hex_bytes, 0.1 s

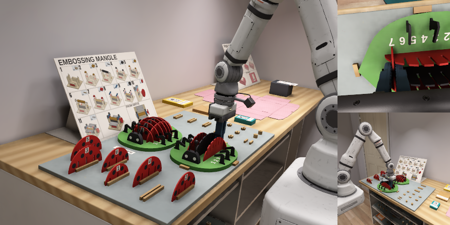R 205 402 1114, 0 100 -1, -54 -1 -84, 7. Base. Camera 459, 3 28 96, 100 -10 0

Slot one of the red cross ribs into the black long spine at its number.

800800800800800800E24800800800
